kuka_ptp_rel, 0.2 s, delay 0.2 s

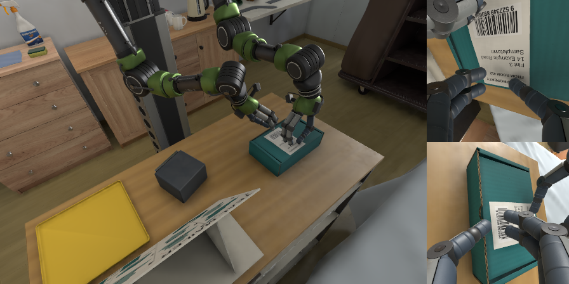R joints -18 10 96 24 -100 15, 582 18 915, 60 41 -68, 79 -15 60, 16, tips 0 -17 145, 12 16 147, -12 16 147. L joints -16 33 66 -14 -84 -92, 682 12 912, 7 -47 -88, 40 82 -41, 29, tips 0 23 145, 12 -23 147, -12 -23 147. Torso joints 669. Base. Camera 867 -492 1430, -52 46 -72, 71 70 -8

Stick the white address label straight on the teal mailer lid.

R: PTP_REL {A1 -0.84, A2 -7.21, A3 2.87, A4 -3.83, A5 10.66, A6 -3.71}
R: GRIP(16.1)
L: PTP_REL {A1 -3.97, A2 2.91, A3 -4.16, A4 -10.14, A5 -3.31, A6 1.09}
L: GRIP(62.1)
L: SET_thumb({thumb_x 0.0, thumb_y 1.0, thumb_z -0.2})
